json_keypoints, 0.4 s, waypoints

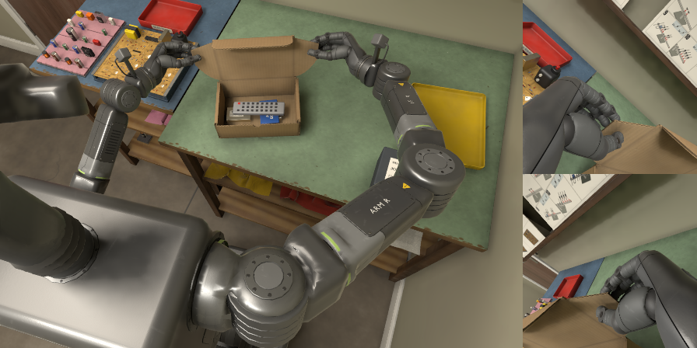R 656 -174 952, 0 98 -22, 100 -1 -4, 12, tips 16 32 125, 21 59 126, 4 59 126, -12 61 122, -28 63 109. L 579 127 951, 49 -84 -22, -86 -51 5, 13, tips 16 -32 124, 21 -58 126, 4 -61 125, -12 -61 122, -28 -63 109. Base. Camera -15 -261 1621, 40 17 -90, 25 -96 -7
{"right": {"points": [655.9, -291.3, 978.0, 639.6, -174.1, 952.2, 671.9, -174.4, 950.8], "thumb": [15.5, 31.8, 124.6], "index": [20.9, 59.2, 125.9], "middle": [4.2, 59.0, 125.8], "ring": [-12.4, 61.0, 121.8], "little": [-27.7, 63.0, 108.8]}, "left": {"points": [520.8, 228.5, 977.6, 565.4, 119.0, 951.4, 593.5, 135.7, 949.8], "thumb": [15.5, -31.9, 124.4], "index": [21.4, -57.8, 126.0], "middle": [3.9, -61.3, 125.4], "ring": [-12.3, -61.0, 121.6], "little": [-27.9, -62.7, 109.0]}, "base": [0.0, 0.0, 0.000]}

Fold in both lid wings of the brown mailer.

{"right": {"points": [655.9, -291.3, 977.9, 645.8, -174.2, 951.9, 665.7, -174.4, 951.0], "thumb": [15.4, 39.8, 123.6], "index": [20.9, 50.4, 126.0], "middle": [4.2, 50.4, 124.9], "ring": [-12.4, 51.3, 121.9], "little": [-27.7, 56.2, 108.8]}, "left": {"points": [520.8, 228.4, 977.6, 570.9, 122.1, 951.1, 588.0, 132.3, 950.2], "thumb": [15.4, -39.3, 124.4], "index": [21.4, -50.8, 125.0], "middle": [3.9, -53.4, 125.4], "ring": [-12.3, -53.1, 121.7], "little": [-28.0, -54.8, 109.1]}, "base": [-0.1, 0.2, 0.000]}
